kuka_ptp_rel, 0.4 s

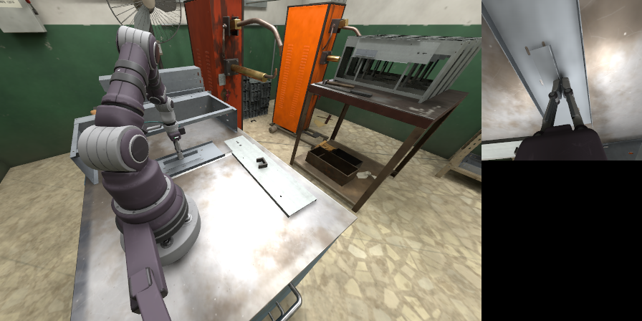R joints -54 49 18 100 16 32 56, 117 248 828, 0 -1 -100, -1 100 -1, 1. Camera 47 -269 1196, 42 64 -64, 83 -55 0

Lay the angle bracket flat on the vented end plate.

PTP_REL {A1 -0.03, A2 0.33, A3 -0.02, A4 0.03, A5 0.00, A6 -0.36, A7 0.03}
GRIP(0.0)
